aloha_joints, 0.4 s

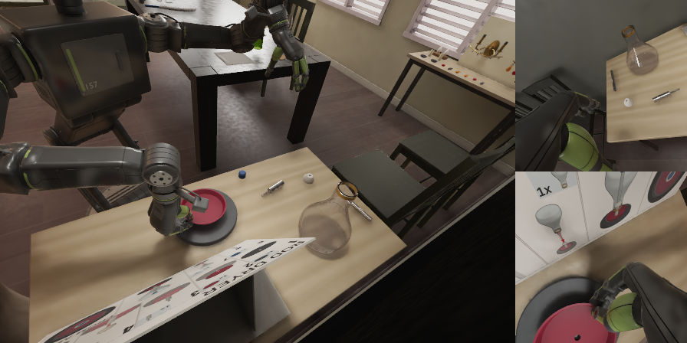R joints 87 28 -91 78 -92 88 -40, 543 -102 824, -2 60 -80, -1 -80 -60, 0, tips 15 40 124, 24 51 126, 5 53 124, -10 43 56, -22 42 51. L joints 80 62 -42 103 71 -98 31, 495 347 1051, 0 0 -100, -100 0 0, 96, tips 15 12 123, 21 -106 124, 4 -106 125, -13 -107 122, -28 -104 102. Torso joints 320. Base. Camera 836 -310 1379, -34 61 -71, 79 60 13
[1.391, 1.079, -0.737, 1.790, 1.238, -1.712, 0.533, 1.00, 0.015, 0.012, 0.123, 0.021, -0.106, 0.124, 0.004, -0.106, 0.125, -0.013, -0.107, 0.122, -0.028, -0.104, 0.102, 1.512, 0.484, -1.587, 1.363, -1.602, 1.534, -0.696, 0.00, 0.015, 0.040, 0.124, 0.024, 0.051, 0.126, 0.005, 0.053, 0.124, -0.010, 0.043, 0.056, -0.022, 0.042, 0.051, 0.320, 0.000, 0.000, 0.000]

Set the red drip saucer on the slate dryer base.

[1.391, 1.079, -0.737, 1.790, 1.238, -1.712, 0.532, 1.00, 0.015, 0.012, 0.123, 0.021, -0.106, 0.124, 0.004, -0.106, 0.125, -0.013, -0.107, 0.122, -0.028, -0.104, 0.102, 1.497, 0.505, -1.567, 1.357, -1.574, 1.519, -0.727, 0.00, 0.019, 0.060, 0.116, 0.022, 0.041, 0.122, 0.005, 0.046, 0.121, -0.010, 0.044, 0.055, -0.022, 0.042, 0.051, 0.320, 0.000, 0.000, 0.000]
